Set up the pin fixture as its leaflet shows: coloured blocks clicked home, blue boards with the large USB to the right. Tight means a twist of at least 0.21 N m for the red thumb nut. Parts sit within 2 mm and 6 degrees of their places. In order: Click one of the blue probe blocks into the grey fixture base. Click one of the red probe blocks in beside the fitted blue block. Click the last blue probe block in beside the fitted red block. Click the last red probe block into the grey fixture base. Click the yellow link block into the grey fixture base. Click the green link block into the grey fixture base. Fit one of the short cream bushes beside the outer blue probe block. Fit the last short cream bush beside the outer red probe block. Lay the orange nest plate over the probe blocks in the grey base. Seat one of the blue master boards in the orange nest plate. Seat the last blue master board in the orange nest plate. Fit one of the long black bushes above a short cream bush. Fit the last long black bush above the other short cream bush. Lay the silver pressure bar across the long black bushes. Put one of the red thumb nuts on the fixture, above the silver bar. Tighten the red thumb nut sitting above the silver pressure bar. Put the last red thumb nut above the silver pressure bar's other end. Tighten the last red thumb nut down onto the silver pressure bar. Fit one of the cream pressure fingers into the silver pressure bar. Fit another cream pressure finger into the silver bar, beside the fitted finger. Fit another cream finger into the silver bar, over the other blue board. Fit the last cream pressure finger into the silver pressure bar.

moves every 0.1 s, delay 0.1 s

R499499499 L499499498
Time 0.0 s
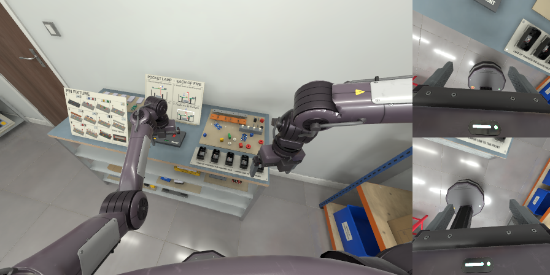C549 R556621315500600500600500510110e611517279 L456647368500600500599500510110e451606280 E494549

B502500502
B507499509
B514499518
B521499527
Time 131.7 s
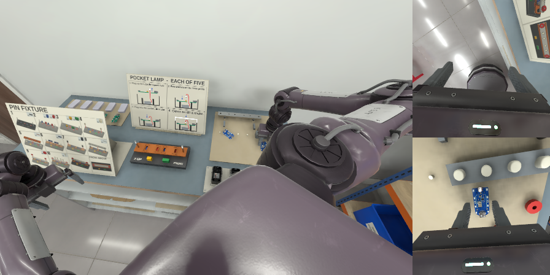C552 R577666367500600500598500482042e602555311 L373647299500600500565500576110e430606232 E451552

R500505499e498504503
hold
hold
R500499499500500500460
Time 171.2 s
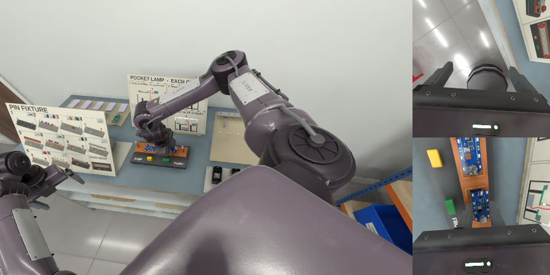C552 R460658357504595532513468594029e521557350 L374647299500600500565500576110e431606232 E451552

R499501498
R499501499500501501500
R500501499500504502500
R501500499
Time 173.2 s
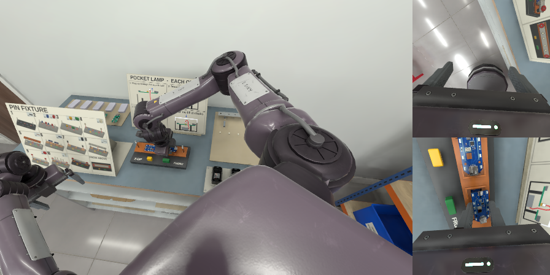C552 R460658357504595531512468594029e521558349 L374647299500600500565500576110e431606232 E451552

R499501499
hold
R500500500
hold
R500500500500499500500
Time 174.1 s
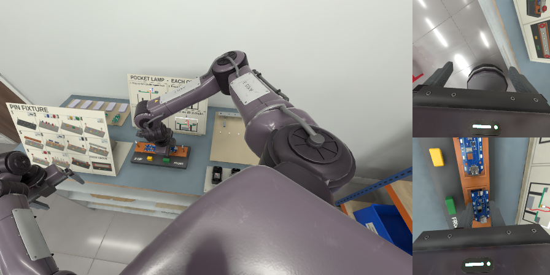C552 R460658357504595531512469594029e521558350 L374647299500600500565500576110e431606232 E451552

R500500502501499500500
R500499503501496500500
hold
R502500501500501500500
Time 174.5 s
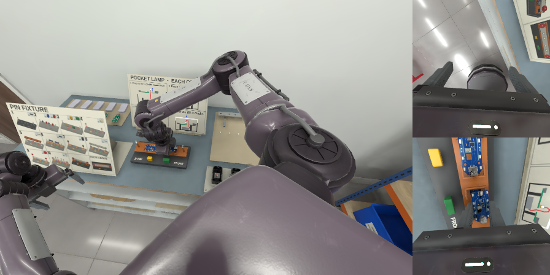C552 R460658358503595531510469594029e522557350 L374647299500600500565500576110e431606232 E451552

R503501501501504501500
R504501500
R503501499501499500500
R504501498500497498500
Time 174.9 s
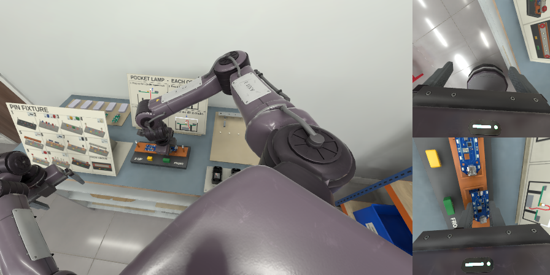C552 R461658358503595531513468594029e523558350 L374647299500600500565500576110e431606232 E451552

R504501498500497498500
R504502497500499499500
R503502497500502500500
R503502496500503500500
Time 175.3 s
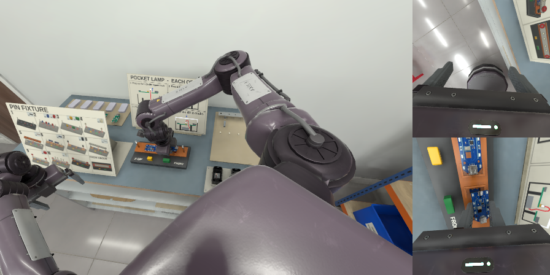C552 R461658357503595532512468594029e523558350 L374647299500600500565500576110e431606232 E451552

R502502496
R501503496500497499500
R500503495499496498500
hold
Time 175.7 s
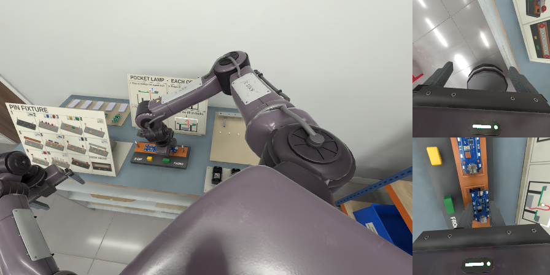C552 R461658357503595532511468594029e522558350 L374647299500600500565500576110e431606232 E451552

R500502496499501500500
R500501497
R500501498
R500501499
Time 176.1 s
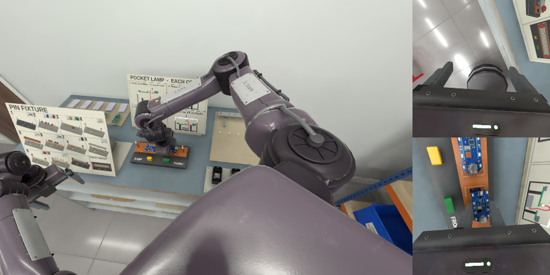C552 R461658357504595531511468594029e522558350 L374647299500600500565500576110e431606232 E451552

R500500500500499500500
hold
R500500500
hold
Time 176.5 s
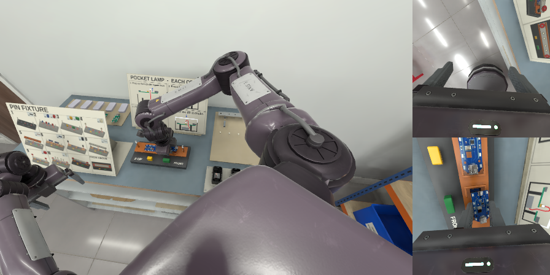C552 R461658357504595531510469594029e522558350 L374647299500600500565500576110e431606232 E451552

R500501500501501500500
R500501500501503501500
hold
R500500500500499500500
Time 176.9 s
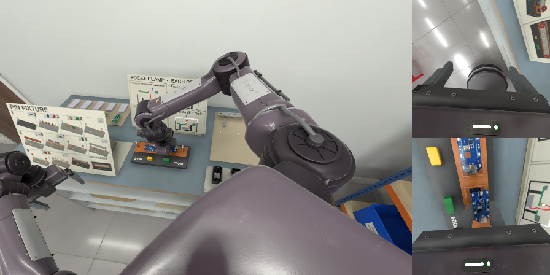C552 R461658358504595531513469594029e522558350 L374647299500600500565500576110e431606232 E451552

R499500500500497499500
R499501500
R500501500501500501500
R500500500501503502500
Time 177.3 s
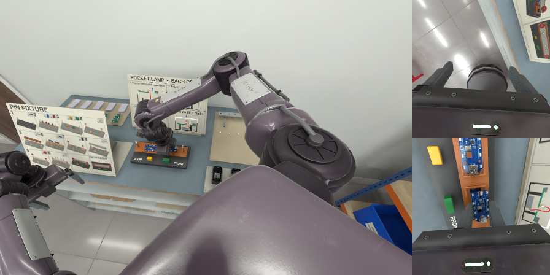C552 R461658358504595531510469595029e522558350 L374647299500600500565500576110e431606232 E451552

hold
R500501500
R500501500501501500500
hold
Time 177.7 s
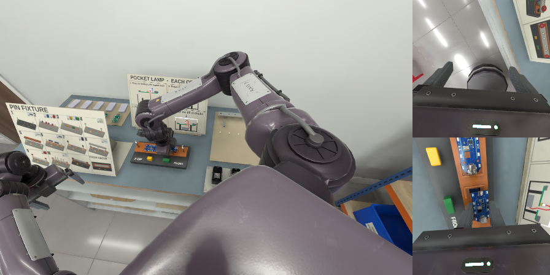C552 R461658358504595531513469594029e522558350 L374647299500600500565500576110e431606232 E451552

hold
hold
R500503500500499500500
R500506500
R501507501501499500500
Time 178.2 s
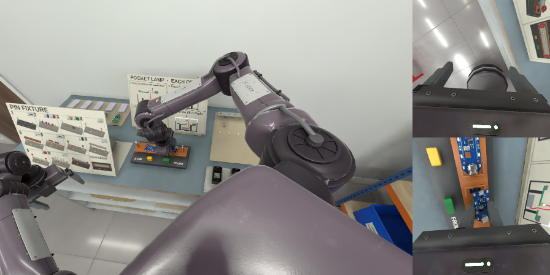C552 R461659358504595531513469594016e522558350 L374647299500600500565500576110e431606232 E451552

R501499500
R501499500500500500500
hold
hold
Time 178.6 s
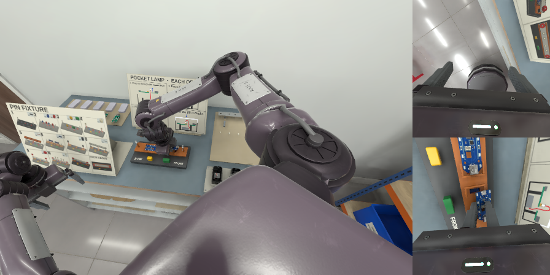C552 R461658358504595531512469594015e522558350 L374647299500600500565500576110e431606232 E451552

hold
hold
R500497499
R500496499
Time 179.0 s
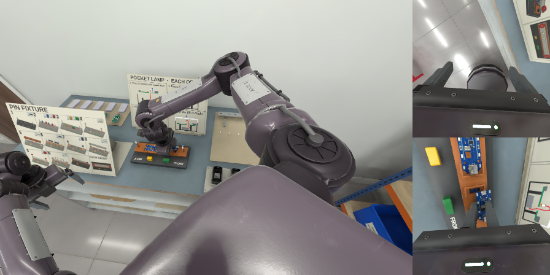C552 R461658358504595531512469594015e522558350 L374647299500600500565500576110e431606232 E451552

R498495496498499500500
R496496493495499500500
R496498492494500501500
R496499492494500501500
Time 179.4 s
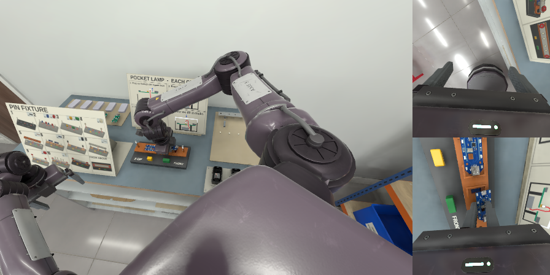C552 R460657356503596527511473596015e523558350 L374647299500600500565500576110e431606231 E451552

R497500495
R499500497
hold
hold
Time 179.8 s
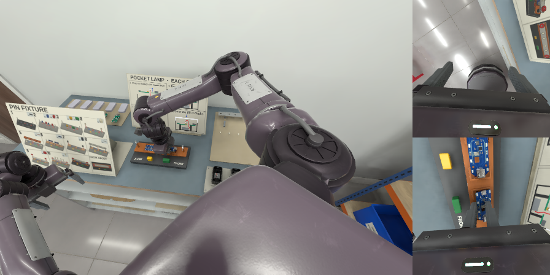C552 R459657355503597522511477597015e523558350 L374647299500600500565500576110e431606231 E451552

hold
R501500499
R501502499
R500502499
R500502499
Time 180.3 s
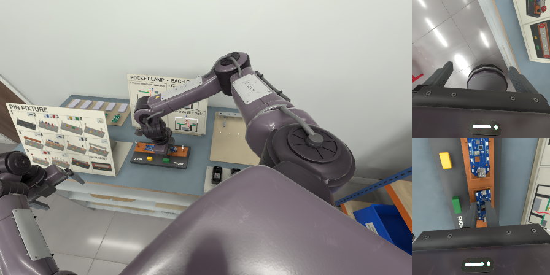C552 R459658355503597522511478597015e523558350 L374647299500600500565500576110e431606231 E451552

hold
hold
hold
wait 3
R501500500
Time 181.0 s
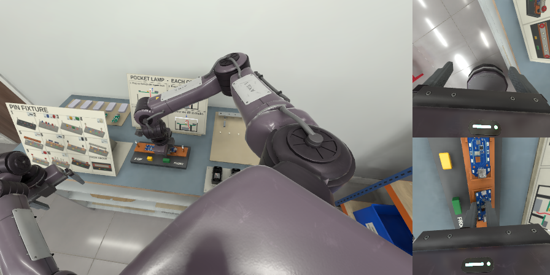C552 R459659355502597523511477597015e523559350 L374647299500600500565500576110e431606232 E451552

hold
hold
R501500500500500500510
hold
R500499500500500500506
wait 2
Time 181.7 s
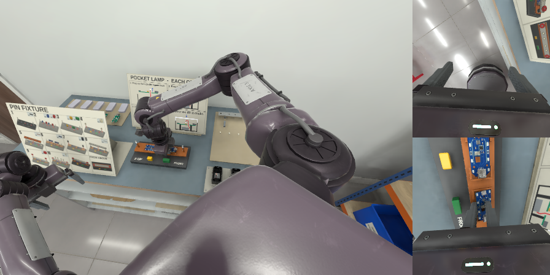C552 R459659355502598522511478597015e523559350 L374647299500600500565500576110e431606232 E451552

hold
R501499500501500500500
hold
R500499499
hold
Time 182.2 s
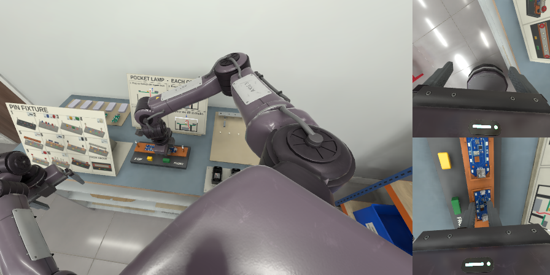C552 R459659355502597522511477597022e523559350 L374647299500600500565500576110e431606231 E451552

R500499499500500500503
hold
R500499499500500500507
hold
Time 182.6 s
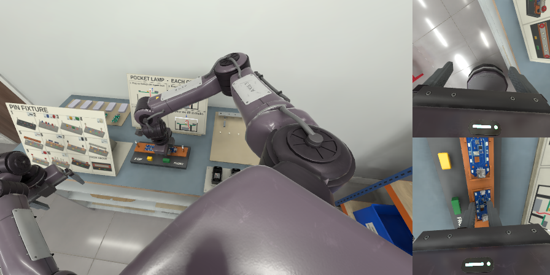C552 R459659355503597522511478597023e523559350 L374647299500600500565500576110e431606232 E451552

hold
R501498498
hold
hold
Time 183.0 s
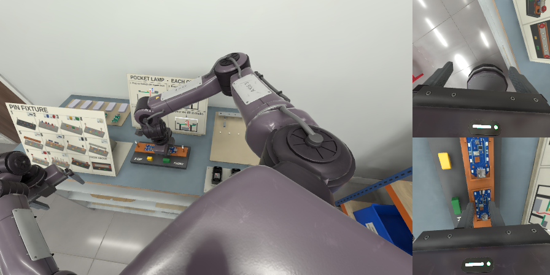C552 R459658355503597522511478597028e523559350 L374647299500600500565500576110e431606231 E451552

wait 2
R500490499
R502480499
R509473502e510484503
R519471506500500500504e517477504
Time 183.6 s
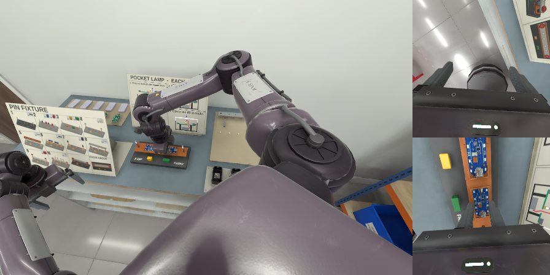C552 R460653355502597522511478597028e526555350 L374647299500600500565500576110e431606231 E451552

R532476511e531483503
R542485515499500501500e545492501
R548494518498500501500e550498498
R549499518498500501500e550501494
